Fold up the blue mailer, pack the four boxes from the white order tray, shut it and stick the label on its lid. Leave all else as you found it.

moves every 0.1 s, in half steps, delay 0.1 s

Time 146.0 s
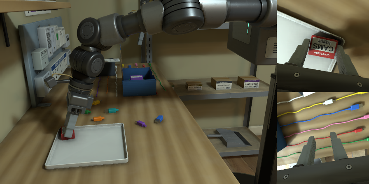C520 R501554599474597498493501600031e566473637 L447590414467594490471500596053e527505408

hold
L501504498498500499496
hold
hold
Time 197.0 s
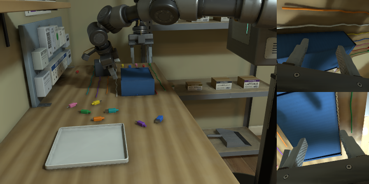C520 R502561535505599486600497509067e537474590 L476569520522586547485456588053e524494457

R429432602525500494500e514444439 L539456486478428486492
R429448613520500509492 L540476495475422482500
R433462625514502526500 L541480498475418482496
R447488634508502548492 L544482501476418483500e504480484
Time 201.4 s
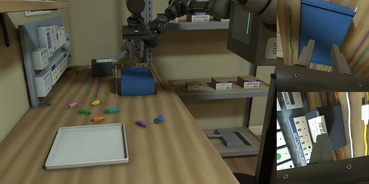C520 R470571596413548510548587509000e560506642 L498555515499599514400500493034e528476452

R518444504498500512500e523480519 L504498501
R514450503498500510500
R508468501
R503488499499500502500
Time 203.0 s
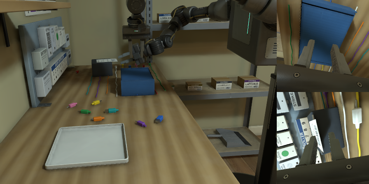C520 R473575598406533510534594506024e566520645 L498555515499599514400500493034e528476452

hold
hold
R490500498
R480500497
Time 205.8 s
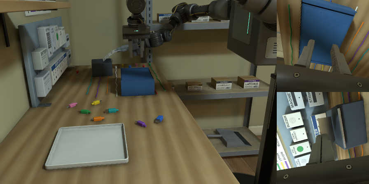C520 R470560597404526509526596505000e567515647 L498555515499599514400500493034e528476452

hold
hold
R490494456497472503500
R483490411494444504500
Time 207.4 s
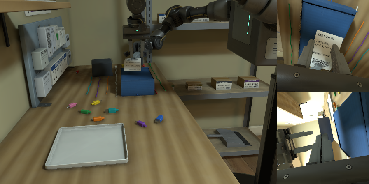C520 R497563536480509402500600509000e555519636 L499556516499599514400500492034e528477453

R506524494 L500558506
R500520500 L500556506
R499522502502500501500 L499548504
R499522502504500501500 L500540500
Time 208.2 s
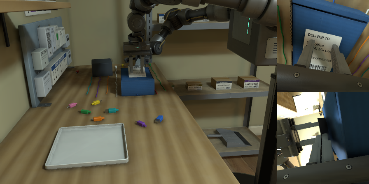C520 R498572536481511402499599512000e554524634 L498573517499599514400500492034e525489454

L501520498
R501500498500500500514 L501518498
R500500500 L501512498
R499500502500500500500
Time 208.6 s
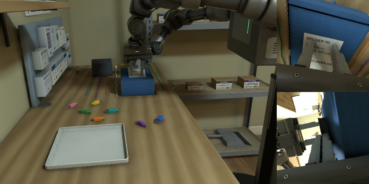C520 R498572536481512402499599512010e554523634 L498576517499599514400500492034e524490454

L501508498
hold
hold
hold
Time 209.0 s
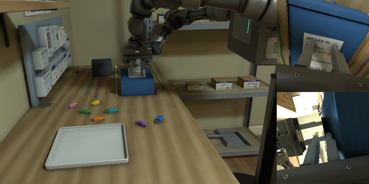C520 R498572536481512402499599512014e554523634 L498576517498599514400499492034e524490454

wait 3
R504494531
R508484565500500500504 L500506500
R512468585504500499500e552470557 L499494508
R514450578508500501515 L498484523
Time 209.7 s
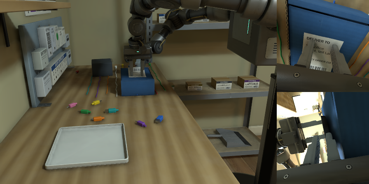C520 R499570544481512403499599512016e560520640 L498576517499599514400500492034e524490454

R512432560518498502500 L497482544
R512420545525498503511e545418540 L496494552
R509412535531498503500 L498512540
R507418532529500502500 L499524521
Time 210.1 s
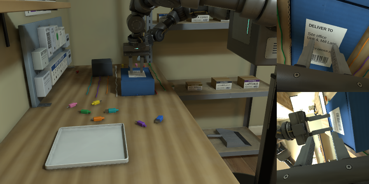C520 R501558554481522404498597522040e567510647 L498574524499599514400500492034e526490461

R503446520520500503500 L501520504
R502478507 L499508502
L498496512
L497484525
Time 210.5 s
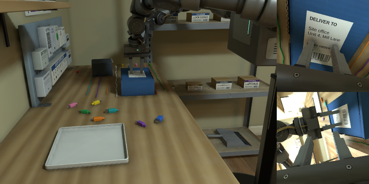C520 R503547558481535408497593536040e572498650 L498576527499599514400500492035e526492465

L496482545
L497492554
L500512542
L499524521
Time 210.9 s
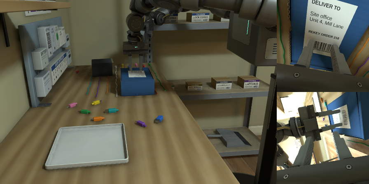C520 R502547559481535408497593536040e572499650 L497574536499599514400500492034e530492476

L497522503e501504504
Le500498500
hold
hold
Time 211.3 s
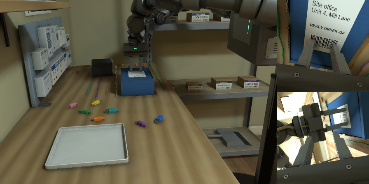C520 R503547558481535408497593536040e572498650 L497576537499599514400500492034e530492476

hold
hold
L502470484500500500503
L505434463500500500505
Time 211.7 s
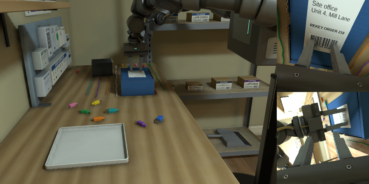C520 R503547559481535408497593536040e572498650 L497576537499599514400500492034e530492476

L509422433
L519440407501500498504
L522454391
L522462387501500498503
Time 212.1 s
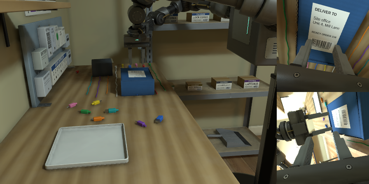C520 R502547559481535408497593536040e572498650 L499563523498599514400500492043e527482456

L521464389e502462382
L522464387498500499504e516448387
L523462389e524448394
L524464394e525464396
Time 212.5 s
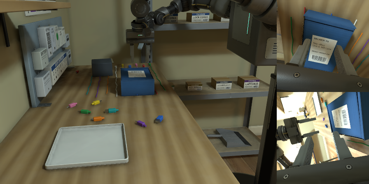C520 R502547559481535408497593536040e572498650 L503557504499599514400500492050e527476439

L516478431e518482434
L506492470
hold
hold
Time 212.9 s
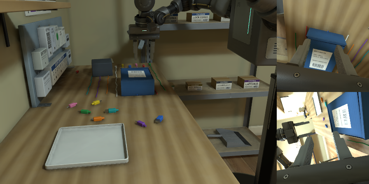C520 R502547558481535408497593536040e572498650 L506552489498599514400500492050e531471425

hold
hold
hold
L499500497
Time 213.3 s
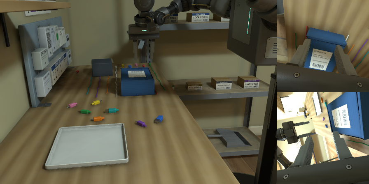C520 R502547559481535408497593536040e572498650 L506552490499599513400500492050e531471425

hold
hold
L501500498
hold
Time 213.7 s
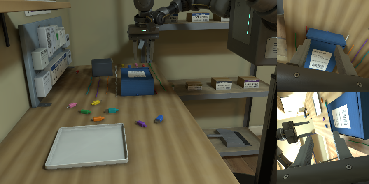C520 R502547559481535408497593536040e572498650 L505552490499599513400500492050e531471425

hold
hold
hold
hold
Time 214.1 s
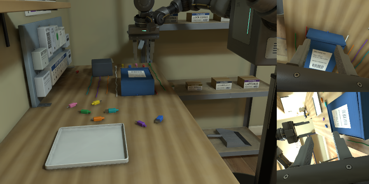C520 R502547559481535408497593536040e572498650 L505552489499599513400500492050e531471425

hold
hold
L500500500
hold
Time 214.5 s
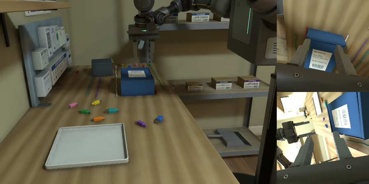C520 R502547559481535408497593536040e572498650 L505552489499599513400500492050e531471425

hold
hold
hold
hold
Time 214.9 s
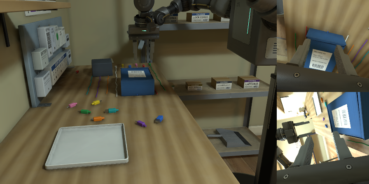C520 R502547559481535408497593536040e572498650 L505552489499599513400500492050e531471425

done
